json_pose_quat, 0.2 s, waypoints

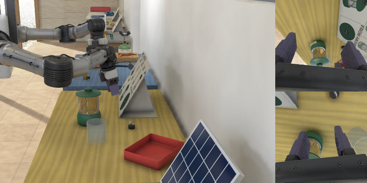R 535 -270 175, 21 1 -98, 5 -100 0, 52. L 525 69 258, 4 -15 -99, 86 -49 11, 94. Base. Camera 231 -1813 643, 25 92 -29, 97 -26 1
{"right": {"position": [0.535, -0.270, 0.175], "rotation": [0.001, -0.994, -0.023, -0.107], "gripper": 0.052}, "left": {"position": [0.525, 0.069, 0.258], "rotation": [0.075, 0.864, 0.498, -0.021], "gripper": 0.094}, "base": [0.000, 0.000, 0.000]}

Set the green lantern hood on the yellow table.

{"right": {"position": [0.494, -0.242, 0.194], "rotation": [0.003, -0.990, -0.031, -0.141]}, "left": {"position": [0.525, 0.070, 0.258]}}
